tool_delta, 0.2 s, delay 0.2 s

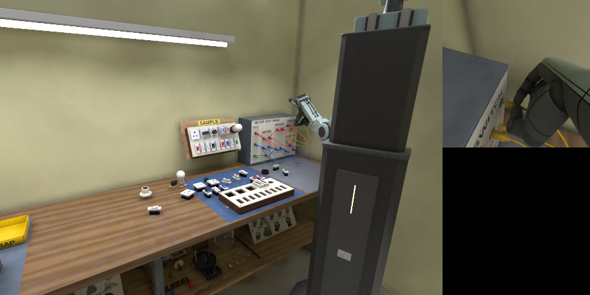R 560 311 1732, -24 89 39, 86 0 52, 0, tips 22 42 129, 25 66 131, 8 54 77, -13 51 68. Base. Camera 551, 0 26 96, 100 0 0

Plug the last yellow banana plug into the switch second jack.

R506499503500500500501t505525485i505477483m500500499r500500501 B500500500
